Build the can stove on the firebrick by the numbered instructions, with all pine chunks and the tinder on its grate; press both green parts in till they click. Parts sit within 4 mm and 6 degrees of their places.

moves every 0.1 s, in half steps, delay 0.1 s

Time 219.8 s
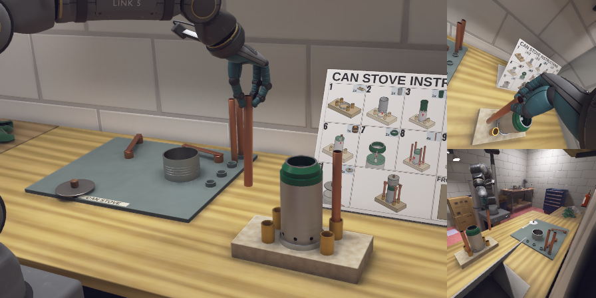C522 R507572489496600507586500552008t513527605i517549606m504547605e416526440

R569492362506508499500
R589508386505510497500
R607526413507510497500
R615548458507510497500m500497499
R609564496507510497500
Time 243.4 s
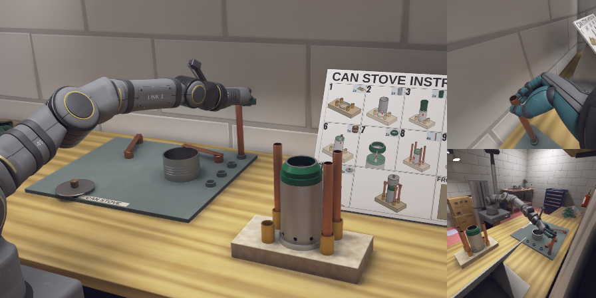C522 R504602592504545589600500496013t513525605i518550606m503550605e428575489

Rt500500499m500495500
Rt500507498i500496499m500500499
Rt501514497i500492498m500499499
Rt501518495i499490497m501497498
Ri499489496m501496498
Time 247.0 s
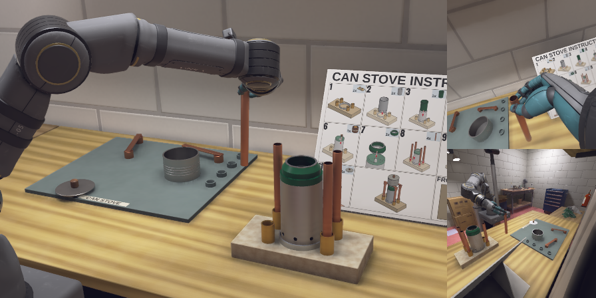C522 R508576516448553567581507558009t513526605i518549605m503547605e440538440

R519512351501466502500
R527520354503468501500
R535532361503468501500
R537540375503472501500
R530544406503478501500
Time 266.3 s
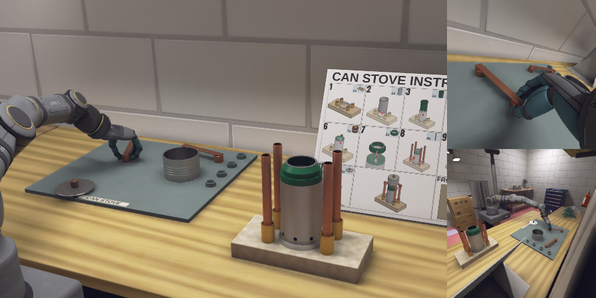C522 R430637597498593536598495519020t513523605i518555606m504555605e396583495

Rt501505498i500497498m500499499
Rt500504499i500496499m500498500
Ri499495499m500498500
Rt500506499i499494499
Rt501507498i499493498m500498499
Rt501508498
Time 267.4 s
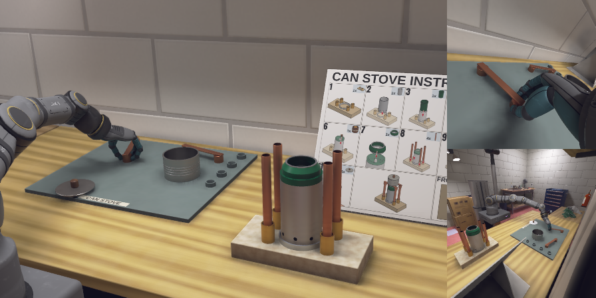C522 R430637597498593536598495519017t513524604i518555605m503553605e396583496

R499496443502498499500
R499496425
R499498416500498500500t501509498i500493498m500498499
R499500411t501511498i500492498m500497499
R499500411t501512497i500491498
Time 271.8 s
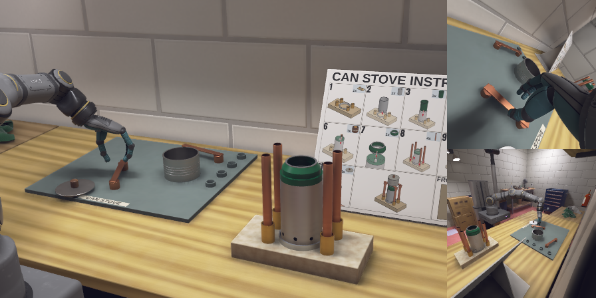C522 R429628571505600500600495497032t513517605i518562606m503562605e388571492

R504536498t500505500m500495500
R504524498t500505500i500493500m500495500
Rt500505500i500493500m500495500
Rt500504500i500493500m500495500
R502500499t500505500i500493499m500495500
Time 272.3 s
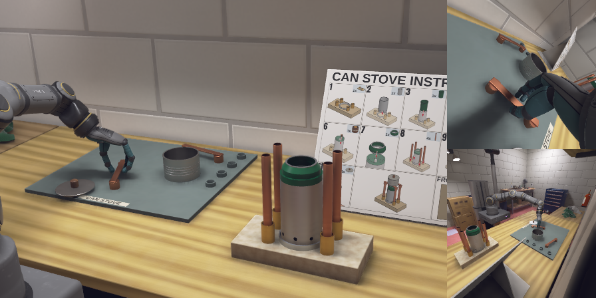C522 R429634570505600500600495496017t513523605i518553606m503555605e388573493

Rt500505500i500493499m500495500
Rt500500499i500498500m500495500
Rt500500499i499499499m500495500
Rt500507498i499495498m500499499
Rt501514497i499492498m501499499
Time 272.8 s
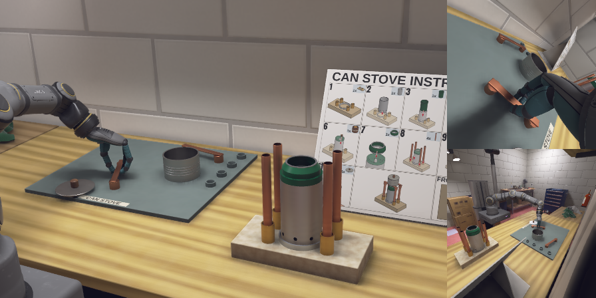C522 R429634570505600500600495496012t512524605i518548606m503549606e388573493

Rt502519495i499490497m501498498
Ri499489496m500496498
R502498499t502515495
R502488499i500488495
R502474499
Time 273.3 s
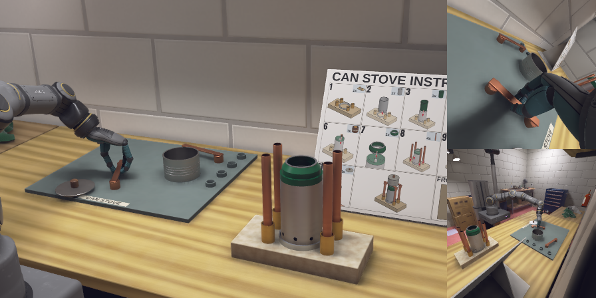C522 R429634570505600500600495497009t512527605i517548606m503549605e388573493

R502454499
R502442499
R502442499
R502450499
R502468499
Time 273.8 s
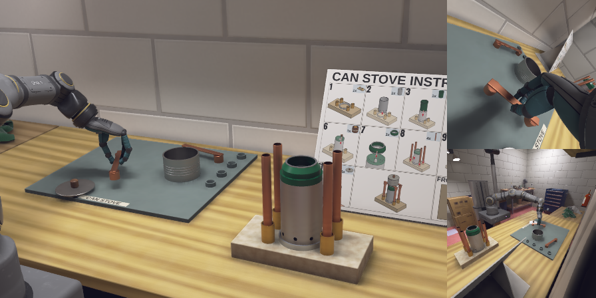C522 R429627570505600500600495496009t512526605i519547606m503549605e389570492

hold
hold
hold
hold
R512484492500496500500
R524470482500490500500
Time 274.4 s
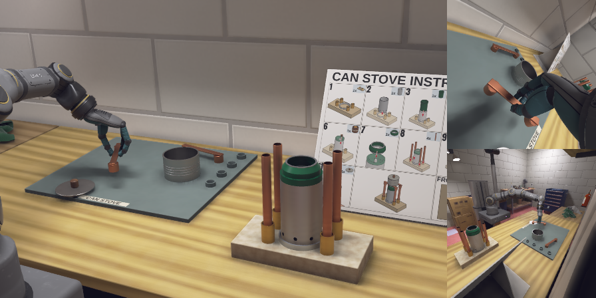C522 R429623571505600500600495497009t512526605i519547606m503549605e389569492

R549448463501482502500
R567434445499476503500
R584426430499470503500
R593424422499468503500
R600426418498466501500
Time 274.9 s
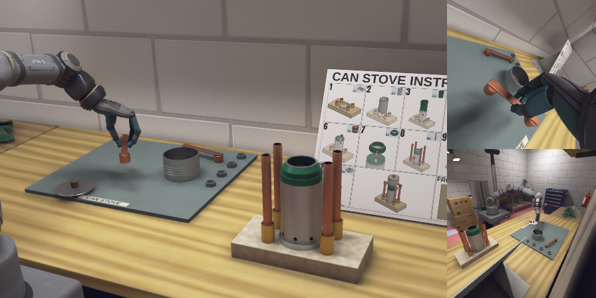C522 R438615564504600500600496508009t512526605i519547606m503549605e388555485

R604428416498466501500
R608432416498468501500
R608436416498468501500
R610440416498468501500
R610444416498468501500
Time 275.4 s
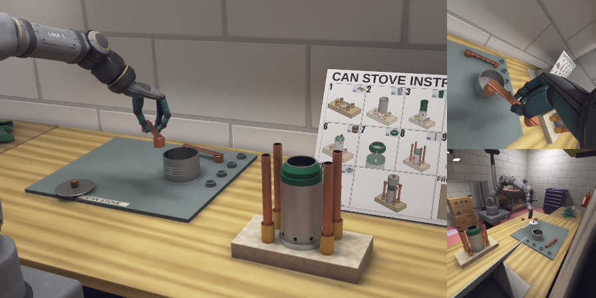C522 R458601548503600500595497530009t512526605i519547606m503549605e395538471

R612448415500468500500
R614450414500468500500
R613450412500468500500
R612450410500468500500
R611450408500468500500
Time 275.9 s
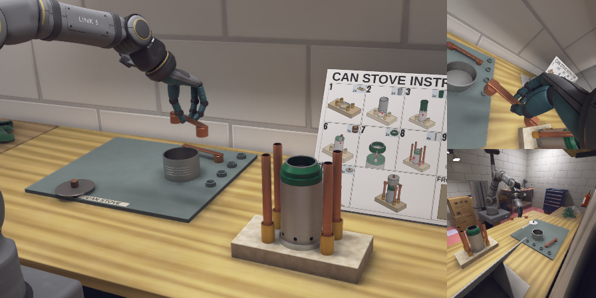C522 R479591532503600500587498550009t512526605i519547606m503549605e406530458

R611454408500468500500
R610460407499468498500
R609464405501468497500
R610472400502468499500
R609478399502470499500
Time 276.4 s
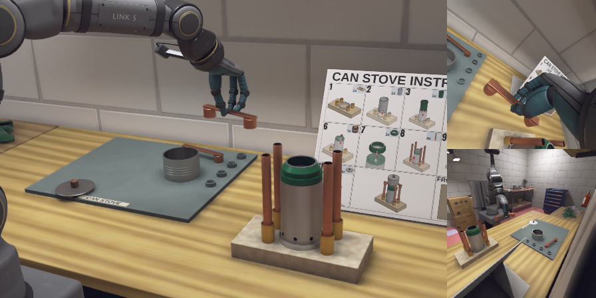C522 R500583515502600501575498566009t512526605i519547606m503549605e416529451

R610488396502470499500m501495497
R608494397502470499500
R605502400502470499500
R595510407502472499500
R573518427502478499500
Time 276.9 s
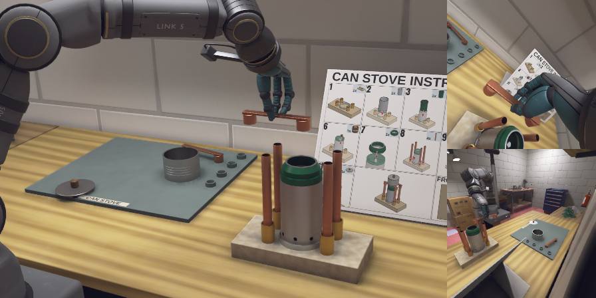C522 R521580495502600503560497580009t512526605i519547606m504549605e432534449

R551524449502484499500
R526520472
hold
hold
hold
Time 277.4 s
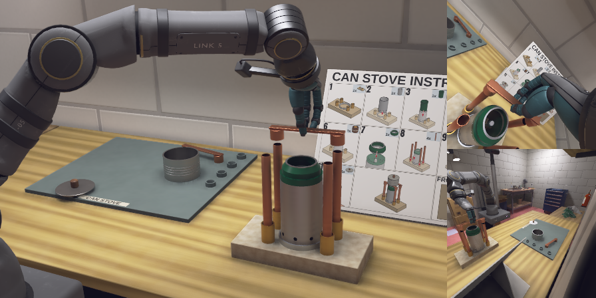C522 R531584485502600504551496586009t512526605i519547606m504549605e442541447

hold
Rt503516495m500496498
hold
hold
hold
hold
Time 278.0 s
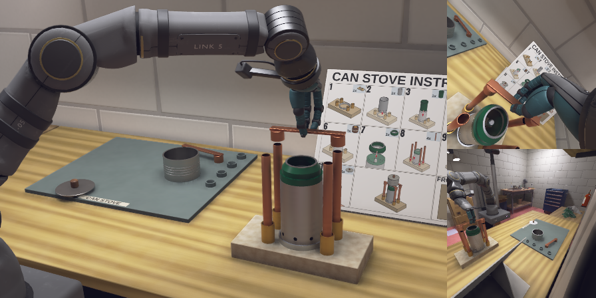C522 R531584485502600504551496586009t513526605i519547606m504549605e442541447

R499500503
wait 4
R500506500501500502500
R500512500502500504500
R500518500
R500518500
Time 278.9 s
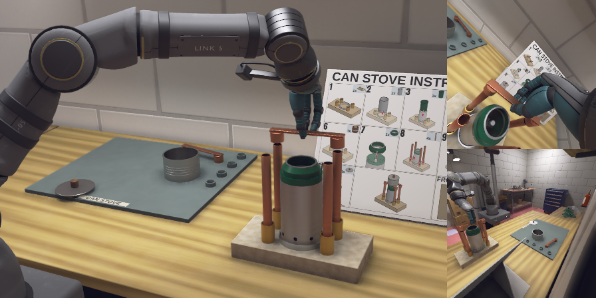C522 R531585485501600504551496586009t513526605i519547606m504549605e442541447

R501518502501500502500
R500518500
R500520500
R500522500t503512497i499492497m500497499
Rt501504499i499497499m500499500
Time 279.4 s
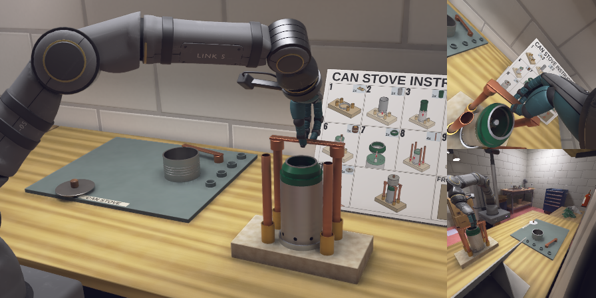C522 R531589485500600505551496586009t513526605i519547606m504549605e443542447

Rt500499500i500501500m500501500
Ri500501500m500501500
R498500501t500498500i500502500m500502500
Rt500498500i500502500m500503500
Rt500495500i500507500m500506500
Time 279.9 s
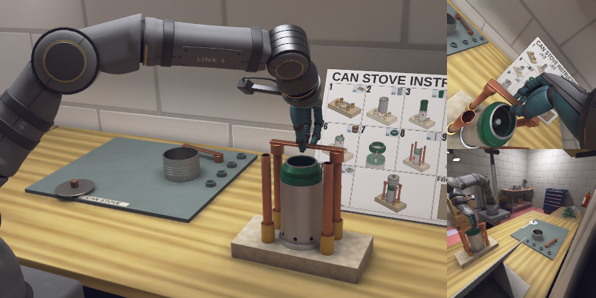C522 R531591485500600505551496586014t513524605i519550606m504551605e443542447

Ri500508499
Rt500498499m500504500
hold
Rt500501500i499501500
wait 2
R500480500
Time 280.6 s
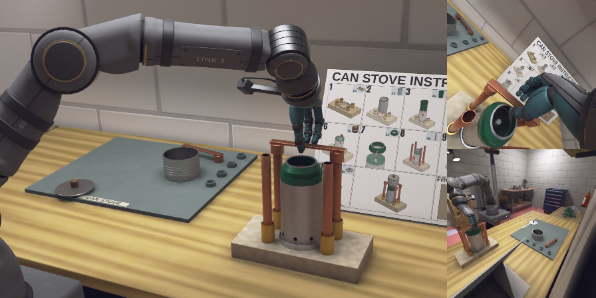C522 R531591485500600505551496586024t513520605i518558605m504557605e443542447

R499460507t500498500i500503500m500503500
R484450536501506502500t500492500i500508500m500509500
R469452573504512505500
R452468608505518506500m500505500
R444482627508522507500e456484546
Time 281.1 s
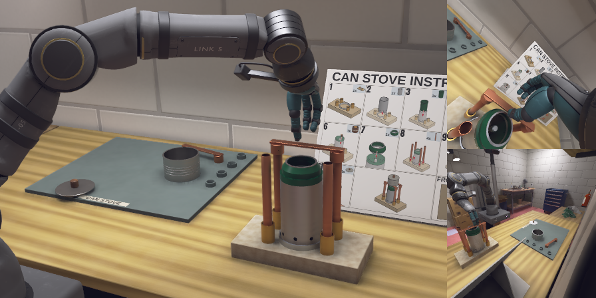C522 R529585489499600505553496585036t513515605i518564605m503564605e442541448

R440498638510522506500
R437510641511522508500
R438522639512522506500
R440528638512522506500
R440536638512522506500
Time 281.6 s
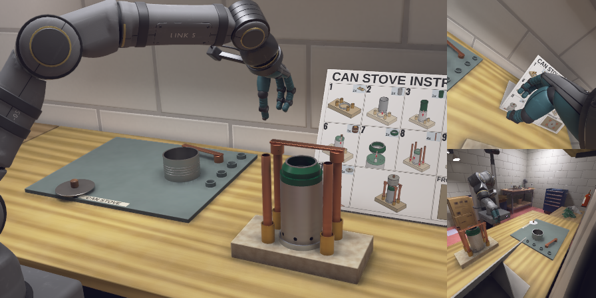C522 R518584515495599511565494576040t513513605i518566605m503566605e433539457

R442538637512522506500
R442542637513522505500
R443542634513520505500
R443548634514520502500
R446558631514520502500
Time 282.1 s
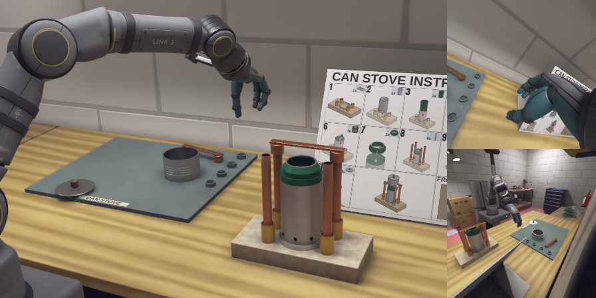C522 R507592541494598520575491565040t513513605i518566605m503566605e428542467

R447570625516520501500
R448580618516520501500
R449590611516518501500
R453598605516518501500
R457602599515516499500
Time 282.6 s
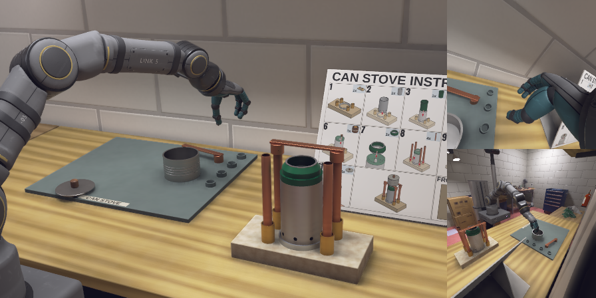C522 R496605566496595530584487553040t513513605i518566605m503566605e423553480

R465602588515516499500
R473590569513514498500
R481572549511510499500
R490544529
hold
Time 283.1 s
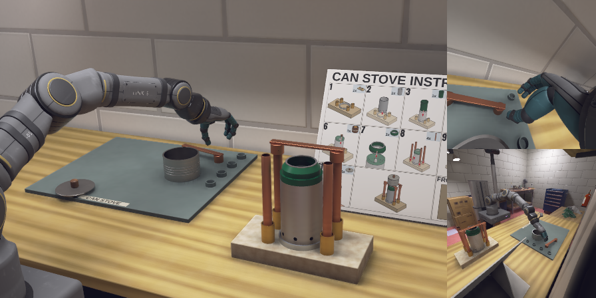C522 R490623582500593538588482543040t513513605i518566605m503566605e420570490

R500506504
hold
hold
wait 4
R503498496
hold
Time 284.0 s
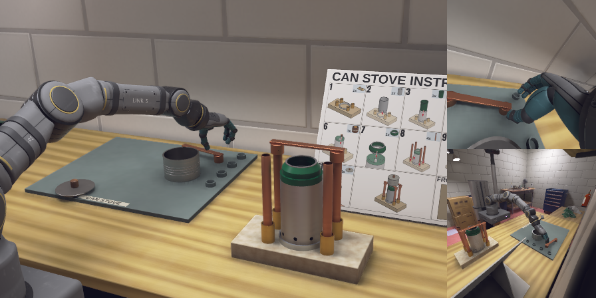C522 R489626584500592540589481542040t513513605i518566605m503566605e420573491

hold
hold
hold
R501514506500502500500
R501528511
R502542517502502499500
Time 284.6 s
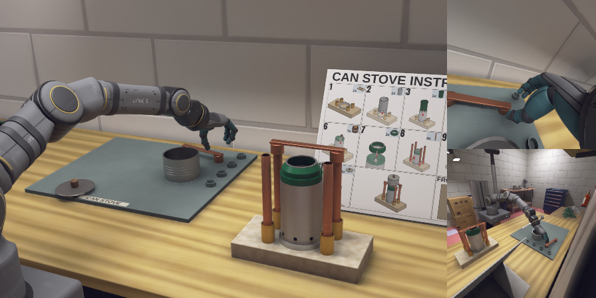C522 R489627584501592540589481542040t513513605i518566605m503566605e420573491

R503548521t500505500i500497500m500498500
R503546521t500511500i500492500m500492500
R502542517t500514500i500488500m500488500
R499530512t500512500i500488500m500488500
Rt500505500i500495500m500495500
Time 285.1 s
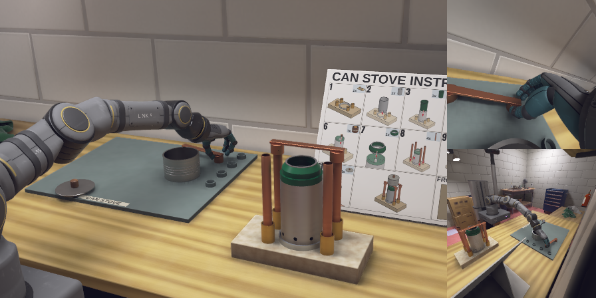C522 R490635588501592540589481541020t513524605i518557605m503557605e424583492

Rt500502499m500501500
Rt501508497i500495498m500501499
Rt501513496i499491497m500498499
Rt501514496i499489497m500496499
hold
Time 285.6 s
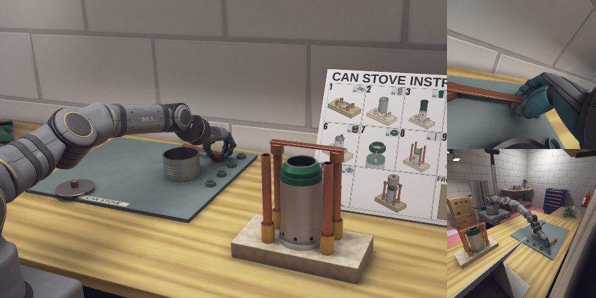C522 R490636588501591540589480541017t513526604i518557606m503554605e425586492

Ri499488497
hold
hold
R482502509
R463502516
R441500524
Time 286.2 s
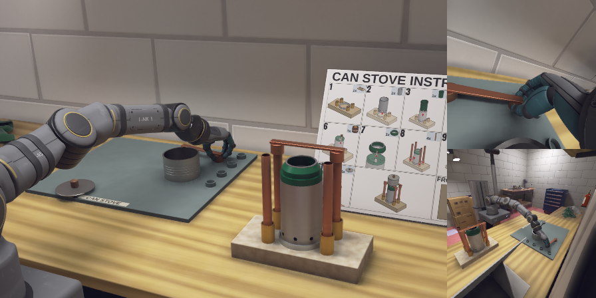C522 R489636589501591540589480541016t512526604i518557606m503553605e425586492

R426500527
R417500527
R413502522
R410502517
R409502509
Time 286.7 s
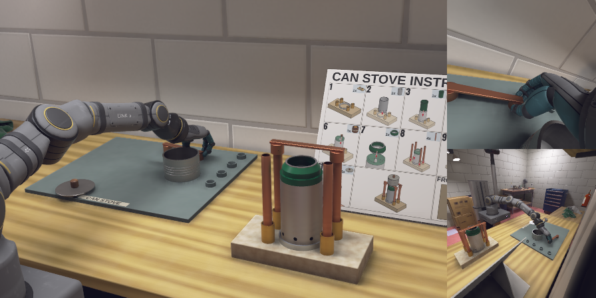C522 R475636594501591541589480541016t512526604i518557606m503553605e416584494

R409502500
R409500491
R412500483e408468493
R414500473
R418502464t503512496i500487496
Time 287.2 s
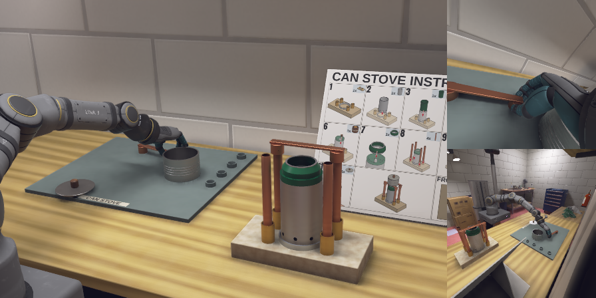C522 R458636593502591541589480541016t512526604i518557606m503553605e400579495

R423502455t502509497i500490497
R434502454t500503499i500497499m500500499
R445502455t499500500i499501500m500501500
R465502468t499499500i499502500m500502500
R482500482498500501500t499498500i499501500m500502500
